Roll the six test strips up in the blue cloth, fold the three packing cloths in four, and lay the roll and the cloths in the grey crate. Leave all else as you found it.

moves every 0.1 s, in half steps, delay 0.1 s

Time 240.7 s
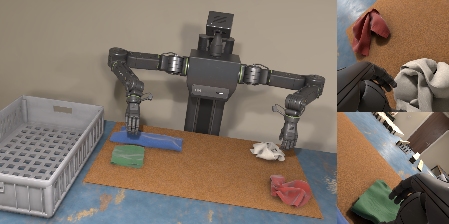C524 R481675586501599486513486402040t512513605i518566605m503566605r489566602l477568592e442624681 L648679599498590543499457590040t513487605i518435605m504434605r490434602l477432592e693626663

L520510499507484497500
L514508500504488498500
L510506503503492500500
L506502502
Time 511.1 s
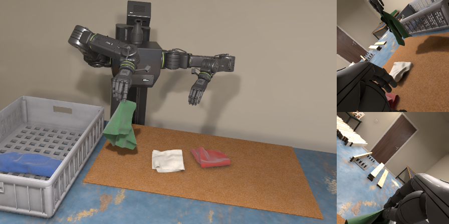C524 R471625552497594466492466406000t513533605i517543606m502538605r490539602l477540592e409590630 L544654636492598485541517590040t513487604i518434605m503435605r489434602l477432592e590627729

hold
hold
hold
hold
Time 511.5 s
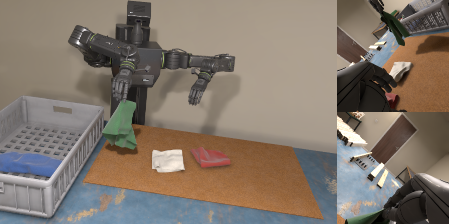C524 R471625552497594466492466406000t513533605i517543606m502538605r490539602l477540592e409590630 L544654636492598485541517590040t513487604i518434605m503435605r489434602l477432592e590627729

hold
hold
hold
hold
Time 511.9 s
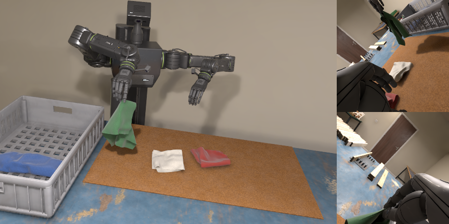C524 R471625552497594466492466406000t513533605i517543606m502538605r490539602l477540592e409590630 L544654636492598485541517590040t513487604i518434605m503435605r489434602l477432592e590627729

hold
hold
hold
hold
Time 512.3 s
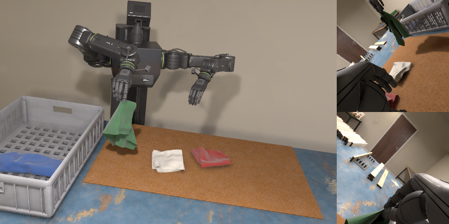C524 R471625552497594466492466406000t513533605i517543606m502538605r490539602l477540592e409590630 L544654636492598485541517590040t513487604i518434605m503435605r489434602l477432592e590627729

hold
hold
hold
hold
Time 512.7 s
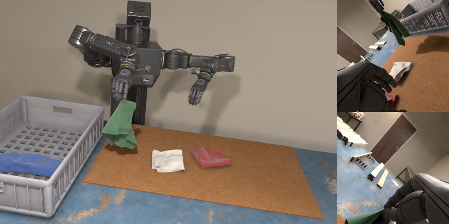C524 R471625552497594466492466406000t513533605i517543606m502538605r490539602l477540592e409590630 L544654636492598485541517590040t513487604i518434605m503435605r489434602l477432592e590627729

hold
hold
hold
hold
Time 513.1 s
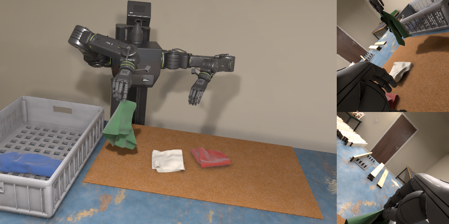C524 R471625552497594466492466406000t513533605i517543606m502538605r490539602l477540592e409590630 L544654636492598485541517590040t513487604i518434605m503435605r489434602l477432592e590627729

hold
hold
hold
hold
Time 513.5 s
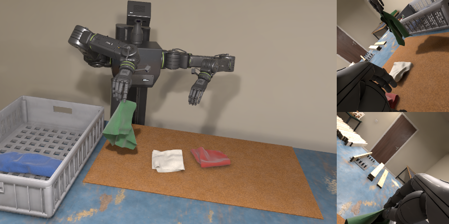C524 R471625552497594466492466406000t513533605i517543606m502538605r490539602l477540592e409590630 L544654636492598485541517590040t513487604i518434605m503435605r489434602l477432592e590627729

hold
hold
hold
hold
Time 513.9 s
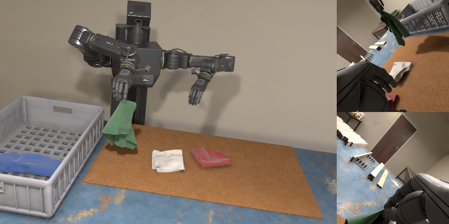C524 R471625552497594466492466406000t513533605i517543606m502538605r490539602l477540592e409590630 L544654636492598485541517590040t513487604i518434605m503435605r489434602l477432592e590627729

hold
hold
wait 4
R500508493
R500518483497500500500
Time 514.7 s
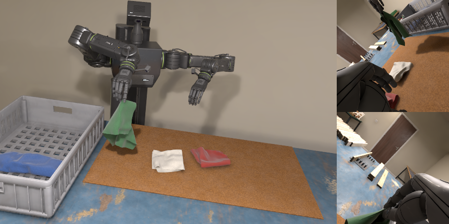C524 R471625552497594466492466406000t513533605i517543606m502538605r490539602l477540592e409590630 L544654636492598485541517590040t513487604i518434605m503435605r489434602l477432592e590627729

R503536468493500500500
R504546459490500500500
R508560469490498500500e522532483
R506566487491500499500e514526488
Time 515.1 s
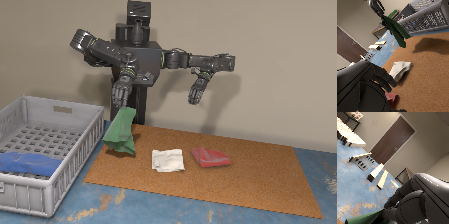C524 R472631546497593462492462408000t513533605i517543606m502538605r490539602l477540592e411594628 L544654636492598485541517590040t513487604i518434605m503435605r489434602l477432592e590627729

R508566520
R505558548497500500500
R505552565
R502548570502500501500
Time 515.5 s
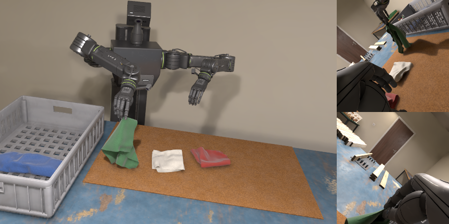C524 R473642549497591459493459409000t513533605i517543606m502538605r490539602l477540592e412597627 L544654636492598485541517590040t513487604i518434605m503435605r489434602l477432592e590627729

R503548568504500498500e490498500
R503550568506500499500
R503552568508500499500
R503552568510500500500
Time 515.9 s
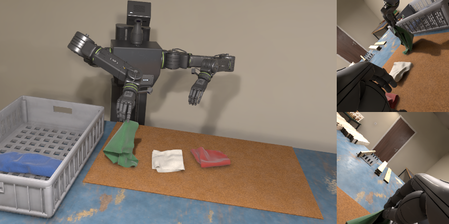C524 R474651561497592461493461408000t513533605i517543606m502538605r490539602l477540592e410597627 L544654636492598485541517590040t513487604i518434605m503435605r489434602l477432592e590627729

R501552567510500500500
R501552567510500500500e505508496
R504552567510500500500e513502499
R504552567510500500500e524490505
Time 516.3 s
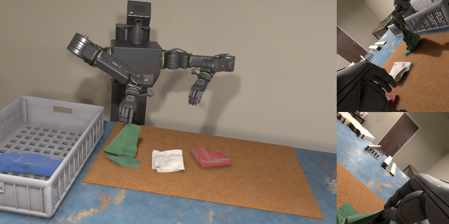C524 R475660573497594466493466406000t513533605i517543606m502538605r490539602l477540592e409598626 L544654636492599485541517590040t513487604i518434605m503435605r489434602l477432592e590627729

R503552566510500500500e522492503
R503554566513500499500e522498501
R501554564516500499500e525496503
R502556563516500499500e528498502
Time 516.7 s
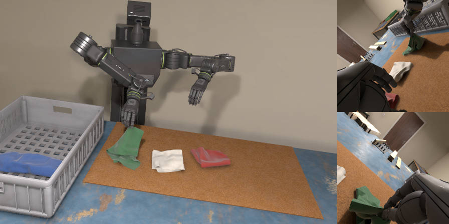C524 R476670584498596472492472404000t513533605i517543606m502538605r490539602l477540592e412597627 L544654636492598485541517590040t513487604i518434605m503435605r489434602l477432592e590627729

R502556563516500499500e523504499
R502554563516500499500e521516495
R500552559516500499500
R501550554516500499500
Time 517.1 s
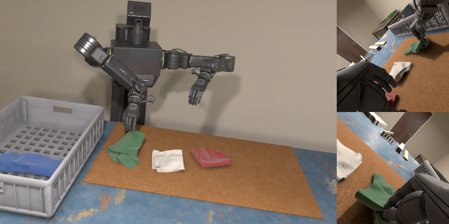C524 R477680595499598481492480402000t513533605i517543606m502538605r490539602l477540592e417597627 L544654636492598485541517590040t513487604i518434605m503435605r489434602l477432592e590627729

R501542547513500499500
R501534540510500500500
R501524530507500500500
R501518523506500499500
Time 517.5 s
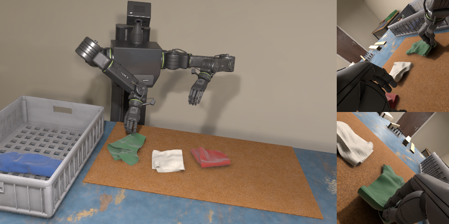C524 R478687603499599487492487401000t513533605i517543606m502538605r490539602l477540592e419601625 L544654636492598485541517590040t513487604i518434605m503435605r489434602l477432592e590628729

R500510514
hold
hold
hold
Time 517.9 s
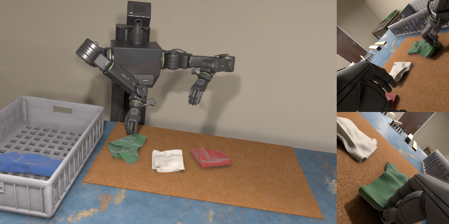C524 R478689605499599489492489401000t513533605i517543606m502538605r490539602l477540592e419603625 L544654636492598485541517590040t513487604i518434605m503435605r489434602l477432592e590628729

R498496503i499485494
R498494506t501512494i500495498m501502499r499504500l497506501
R499490509t500490500i501515501m500519502r498523502l497521502
R499490509t499475500i501524501m500532501r499534501l500530500
R497490510t499471500i500525499m501527500r500525500l502524499
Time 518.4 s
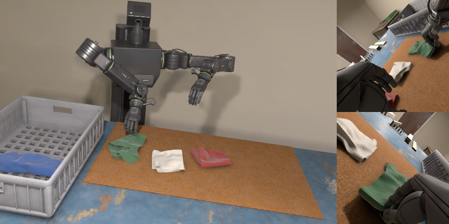C524 R478688606499599489492489401006t513530604i518550606m502549606r488552604l473553594e419603625 L544654636492598485541517590040t513487604i518434605m503435605r489434602l477432592e590628729

R497490510t500480499i500518498m501514498r502511498l502514498
R497490510t500492500m501507499r501505498l502507499
R499490509t500498500i500504500l501504499
R499490509
